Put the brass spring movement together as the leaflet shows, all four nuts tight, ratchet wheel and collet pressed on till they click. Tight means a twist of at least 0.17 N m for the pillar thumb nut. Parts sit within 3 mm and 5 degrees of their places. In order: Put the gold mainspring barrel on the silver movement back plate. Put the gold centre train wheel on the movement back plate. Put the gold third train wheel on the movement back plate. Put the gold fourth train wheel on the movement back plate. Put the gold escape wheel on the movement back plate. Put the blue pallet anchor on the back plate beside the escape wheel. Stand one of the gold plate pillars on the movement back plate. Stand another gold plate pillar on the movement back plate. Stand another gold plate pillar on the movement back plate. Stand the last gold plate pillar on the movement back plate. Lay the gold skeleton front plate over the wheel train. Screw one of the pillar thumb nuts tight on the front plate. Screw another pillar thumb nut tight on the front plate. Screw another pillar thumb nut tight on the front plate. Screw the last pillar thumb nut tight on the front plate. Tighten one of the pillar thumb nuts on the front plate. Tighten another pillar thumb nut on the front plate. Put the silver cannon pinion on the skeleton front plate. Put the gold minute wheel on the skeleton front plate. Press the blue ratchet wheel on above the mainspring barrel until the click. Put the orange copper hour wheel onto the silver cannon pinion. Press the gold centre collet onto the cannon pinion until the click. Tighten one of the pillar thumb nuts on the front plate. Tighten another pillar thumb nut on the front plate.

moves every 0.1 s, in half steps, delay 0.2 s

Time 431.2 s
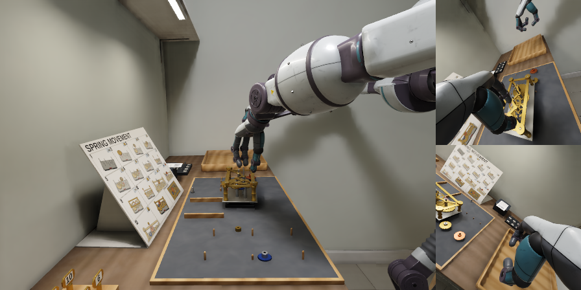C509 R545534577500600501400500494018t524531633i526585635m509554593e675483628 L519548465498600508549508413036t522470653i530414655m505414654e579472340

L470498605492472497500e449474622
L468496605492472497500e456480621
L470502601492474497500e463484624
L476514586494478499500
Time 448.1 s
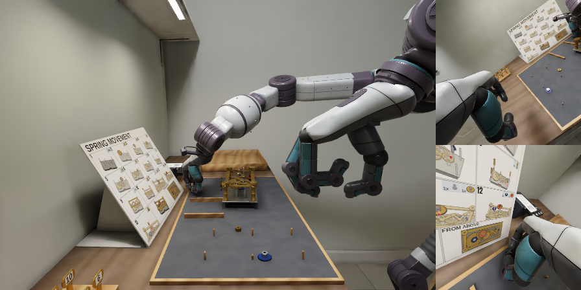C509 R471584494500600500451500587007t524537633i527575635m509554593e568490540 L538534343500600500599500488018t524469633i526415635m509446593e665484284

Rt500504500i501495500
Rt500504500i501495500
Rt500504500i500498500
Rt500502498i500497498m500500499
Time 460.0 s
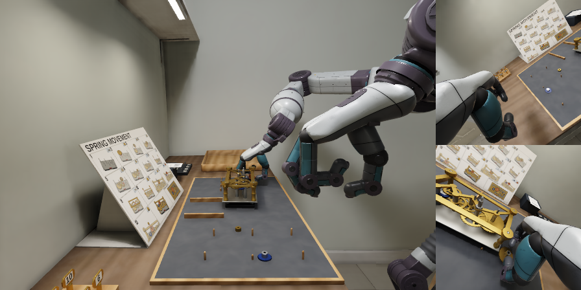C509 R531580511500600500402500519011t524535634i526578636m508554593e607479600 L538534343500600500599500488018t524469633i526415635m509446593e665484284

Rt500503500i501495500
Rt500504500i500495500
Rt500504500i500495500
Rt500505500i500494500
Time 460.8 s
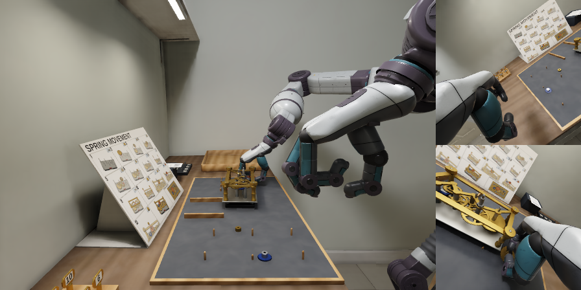C509 R531581511500600500402500519000t524542634i527570636m508554593e607479600 L538534342500600500599500488018t524469633i526415635m509446593e665484284

Rt501507496i502491495
R502498500t501508497i502491496m500500496
R502486500m500500496
R502472502m500500496
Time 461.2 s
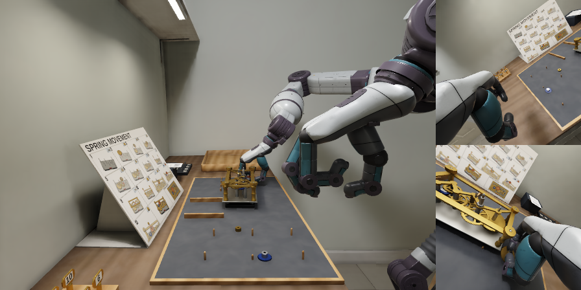C509 R530581511500600500402500519000t524543632i528568635m509553589e607479600 L538534343500600500599500488018t524469633i526415635m509446593e665484284

R503452506m500500496
R501434510
R499414508t502507497m500500496e522454513
R496400499e519448507
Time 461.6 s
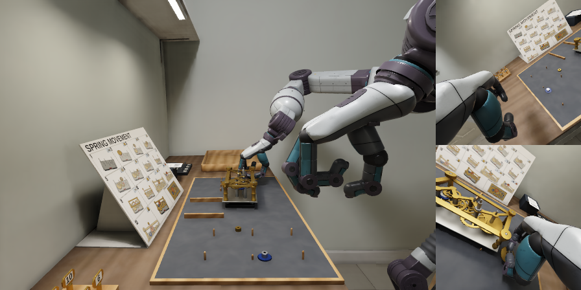C509 R531574512499600500402499519000t523543633i528568636m509554584e610475602 L538534343500600500599500488018t524469633i526415635m509446593e665484284

R486402474500494498500m500501497e498448488
R475420449500490498500
R461452425502484498500
R453480408502480500500m500501499
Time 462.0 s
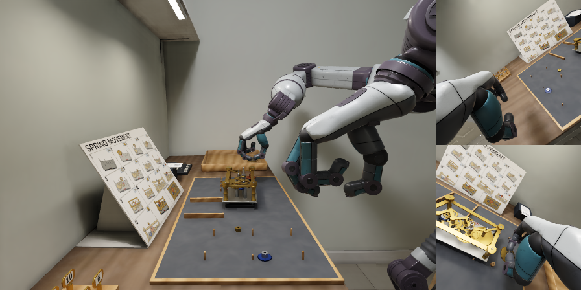C509 R529554509500600500401500516000t523543633i528568636m509554580e610465601 L538534343500600500599500488018t524469633i526415635m509446593e665484284

R450498402500480500500e432488433
R452504404498480500500e436496432
R458520415498482502500e443508437
R468540432498484502500e452518446
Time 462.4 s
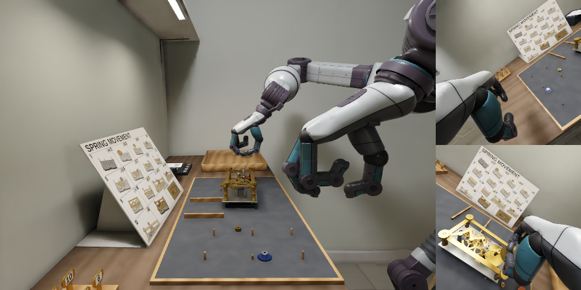C509 R519550490501600501400501503000t523543633i528568636m509556579e596462586 L537534342500600500599500488018t524469633i526415635m509446593e665484284

R480546460e469524468
R492540487
R500522500
hold
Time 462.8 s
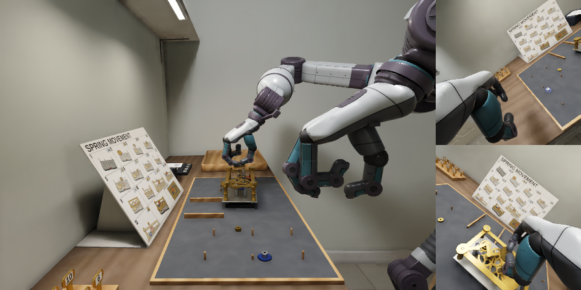C509 R513557477500600501400500493000t523543633i528568636m509556579e588466578 L538534342500600500599500488018t524469633i526415635m509446593e665484284

hold
hold
hold
Rt503507497i501491495
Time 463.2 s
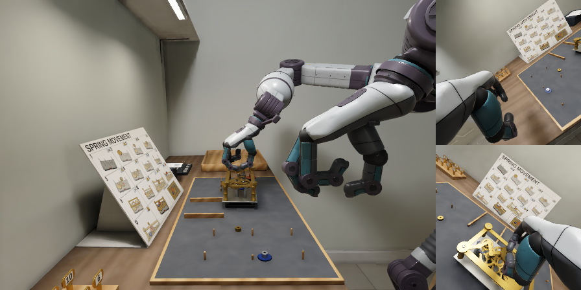C509 R514559477500600500400500494000t523543633i528568636m509556579e589467579 L538534343500600500599500488018t524469633i526415635m509446593e665484284

hold
hold
hold
R500502500501500506500
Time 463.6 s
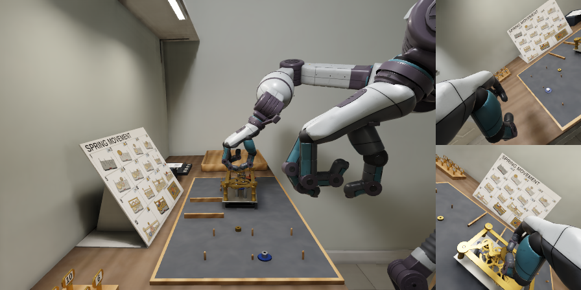C509 R514559477500600500400500494000t524542633i528568636m509556579e589467579 L538534343500600500599500488018t524469633i526415635m509446593e665484284

R498506500501500510500
R498506500501498510500
R500502500501500508500
R500502500
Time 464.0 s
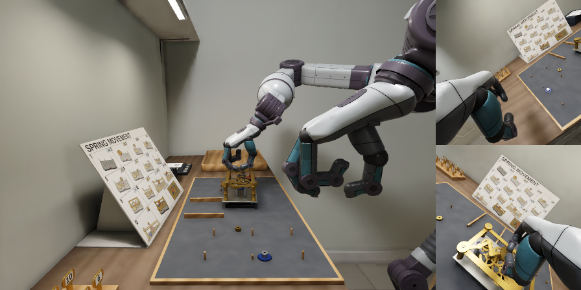C509 R513560477495600500400495493000t524542633i528567636m509556579e589468579 L538534342500600500599500488018t524469633i526415635m509446593e665484284

R500504500
R500508500500510500500
R500510500500520500500
R500510498502524500500
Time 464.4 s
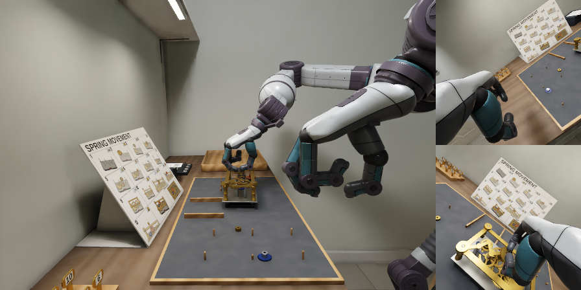C509 R513561478493600501400493494000t524542633i528567636m509556579e588469579 L538534343500600500599500488018t524469633i526415635m509446593e665484284

R500508498502526500500
R502506500502524500500
R502504500500518500500
R502502500500510500500
